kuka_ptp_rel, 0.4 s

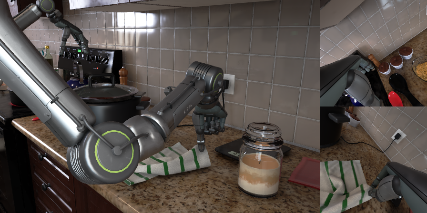R joints 22 26 92 39 -79 -20, 669 -350 69, -3 -2 -100, 88 47 -4, 0, tips 18 46 149, 20 63 150, 8 53 75, -12 49 68, -26 49 61. L joints 34 52 98 48 -91 16, 689 496 307, 0 0 -100, -100 0 0, 114, tips 18 13 147, 25 -124 148, 5 -124 149, -15 -125 145, -33 -123 122. Torso joints 928. Camera 37 -846 403, 66 71 -26, 73 -68 0

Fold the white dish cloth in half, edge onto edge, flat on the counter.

R: PTP_REL {A1 3.18, A2 -1.80, A3 -2.05, A4 -0.88, A5 -3.12, A6 -1.52}
L: PTP_REL {A1 -0.10, A2 0.14, A3 0.30, A4 0.10, A5 -0.05, A6 0.21}
